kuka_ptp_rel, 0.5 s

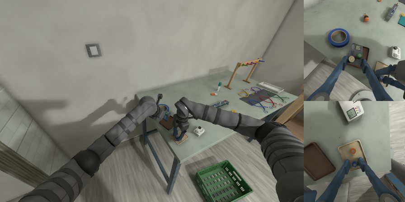R joints 58 50 -71 103 -145 108 95, 502 -266 23, 0 0 -100, -98 -18 0, 27. L joints 52 -5 -55 73 59 -83 32, 624 -202 92, 39 -48 -79, -77 -64 1, 43. Camera 105 -18 641, 78 -16 -60, -20 -98 0

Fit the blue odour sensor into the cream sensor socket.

R: PTP_REL {A1 -0.07, A2 -0.06, A3 -0.01, A4 -0.13, A5 0.00, A6 -0.09, A7 -0.04}
R: GRIP(0.0)
L: GRIP(33.6)
